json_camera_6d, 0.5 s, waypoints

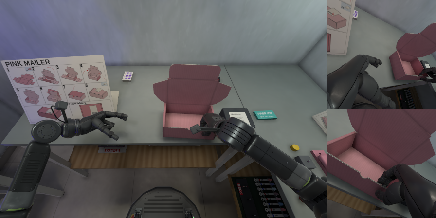R 171 95 590, -7 58 81, 6 -81 59, 2, tips 15 36 124, 24 54 125, 6 54 126, -10 42 56, -22 41 51. L -169 68 541, 91 37 21, -4 56 -83, 96, tips 15 12 123, 24 -106 124, 7 -106 125, -10 -40 66, -21 -39 60. Base. Head 0 50. Camera 1378, 0 -61 -79
{"right": {"position": [0.171, 0.095, 0.590], "rotation": [-0.996, -0.087, -0.020, 0.059, -0.808, 0.586], "gripper": 0.002, "thumb": [0.015, 0.036, 0.124], "index": [0.024, 0.054, 0.125], "middle": [0.006, 0.054, 0.126], "ring": [-0.010, 0.042, 0.056], "little": [-0.022, 0.041, 0.051]}, "left": {"position": [-0.169, 0.068, 0.541], "rotation": [0.420, -0.745, -0.519, -0.037, 0.557, -0.829], "gripper": 0.096, "thumb": [0.015, 0.012, 0.123], "index": [0.024, -0.106, 0.124], "middle": [0.007, -0.106, 0.125], "ring": [-0.010, -0.040, 0.066], "little": [-0.021, -0.039, 0.060]}, "base": [0.000, 0.000, 0.000], "head": [-0.002, 0.871]}

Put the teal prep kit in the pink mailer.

{"right": {"position": [0.255, 0.043, 0.553], "rotation": [-0.995, -0.081, -0.054, 0.034, -0.805, 0.592], "gripper": 0.052, "thumb": [0.015, 0.010, 0.125], "index": [0.024, 0.082, 0.125], "middle": [0.006, 0.082, 0.126], "ring": [-0.010, 0.041, 0.064], "little": [-0.021, 0.039, 0.055]}, "left": {"position": [-0.169, 0.068, 0.541], "rotation": [0.421, -0.744, -0.519, -0.037, 0.557, -0.829], "gripper": 0.096, "thumb": [0.015, 0.012, 0.123], "index": [0.024, -0.105, 0.125], "middle": [0.007, -0.106, 0.125], "ring": [-0.010, -0.040, 0.066], "little": [-0.021, -0.039, 0.060]}, "base": [0.000, 0.000, 0.000], "head": [-0.005, 0.870]}
